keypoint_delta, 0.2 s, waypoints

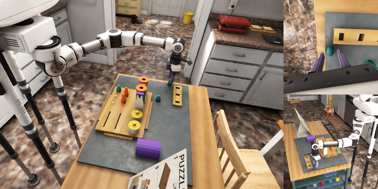R 225 613 866, -1 100 1, 9 1 -100, 42. Base. Camera 672, 4 66 75, 100 -7 0

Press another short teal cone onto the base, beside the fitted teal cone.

R500522500500499500500499500
